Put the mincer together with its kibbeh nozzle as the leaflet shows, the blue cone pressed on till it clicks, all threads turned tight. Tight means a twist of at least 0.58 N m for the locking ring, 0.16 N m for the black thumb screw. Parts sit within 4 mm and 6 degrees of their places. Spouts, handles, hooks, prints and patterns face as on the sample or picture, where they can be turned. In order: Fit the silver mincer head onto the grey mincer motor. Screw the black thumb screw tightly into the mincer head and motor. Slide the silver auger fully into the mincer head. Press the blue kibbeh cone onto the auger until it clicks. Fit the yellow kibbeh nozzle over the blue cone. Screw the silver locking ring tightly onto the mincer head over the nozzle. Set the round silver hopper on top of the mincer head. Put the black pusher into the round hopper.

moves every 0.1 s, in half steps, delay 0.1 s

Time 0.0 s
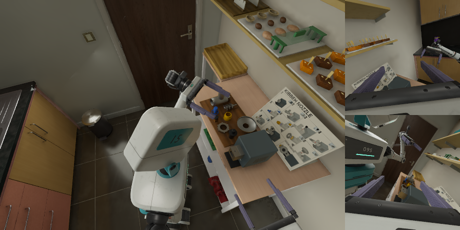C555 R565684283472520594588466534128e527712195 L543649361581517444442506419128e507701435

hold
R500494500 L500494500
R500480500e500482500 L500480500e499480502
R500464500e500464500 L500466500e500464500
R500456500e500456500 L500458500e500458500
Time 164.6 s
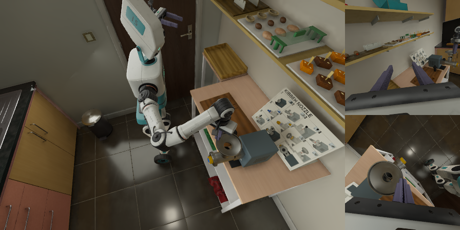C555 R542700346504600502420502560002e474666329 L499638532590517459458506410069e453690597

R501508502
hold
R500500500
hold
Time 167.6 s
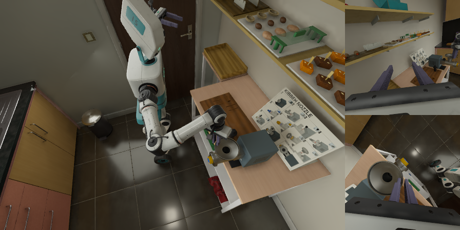C555 R542713346510599496421510560013e468671327 L499638532590517459458506410069e453690597

R496462501
R496458501
R496462501
R498474501498494501500
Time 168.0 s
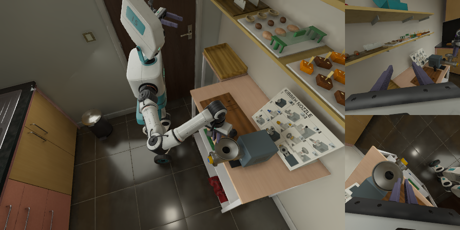C555 R541704346510599496421510560013e470669327 L499638532590517459458506410069e453690597

R500486500497456503500
R500496500493416504500
R500500500490398504500e494494500
R500500500490394504500
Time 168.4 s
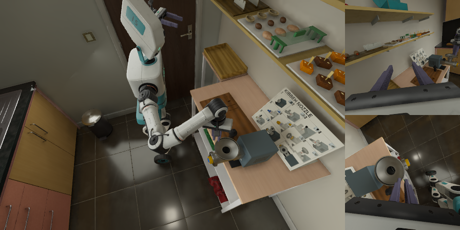C555 R541702346509600497401510512013e471668328 L499638532590517459458506410069e453690597

R500500500490392504500
R500502500490392504500
R500500500490394504500
R501498504489402502540
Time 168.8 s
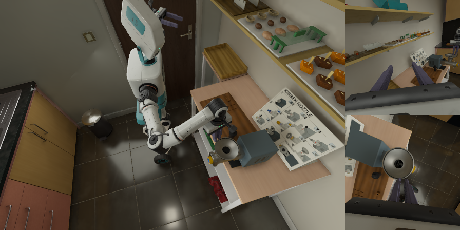C555 R541702347509600497424505436013e471668328 L499638532590517459458506410069e453690597

R510498518490436498540
R524498537492470494540
R542500557489484488539
R555504572487484485500
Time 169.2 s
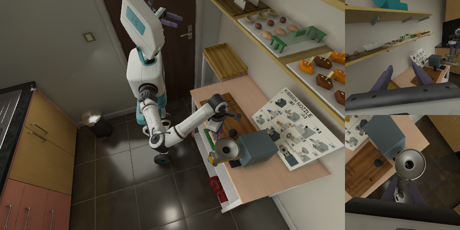C555 R546701354515599492449501414053e475666329 L499638532590517459458506410069e453690597

R563518578484480482500e537480518
R566532575484476479500
R564550564486474478500
R560568554487474476500
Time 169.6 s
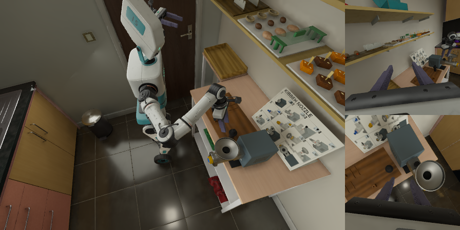C555 R559706369529595485462497407056e482663333 L499638532590517459458506410069e453690598

R554582543492476475500
R547590536495480476500
R538590528499484477500
R528584523503486479500
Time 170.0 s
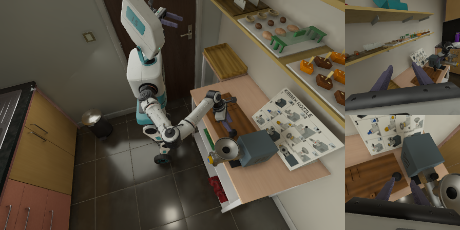C555 R570724378547587485478496403056e486668334 L499638532590517459458506410069e453690598

R519564515504490483500e492520494
R511542509504494489500 Le500500500
R505522503502498493500
R503510500
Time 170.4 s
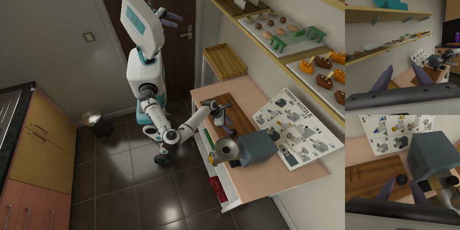C555 R574737381557581490484500401056e484674333 L499638532590517459458506410069e453690597

hold
hold
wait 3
R507512499
R516526497e510498505
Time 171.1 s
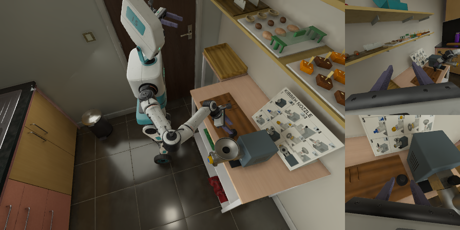C555 R574737381558581490484500401056e485674333 L499638532590517459458506410069e453690598

R521532497
R523530496
R519530497
R516522497
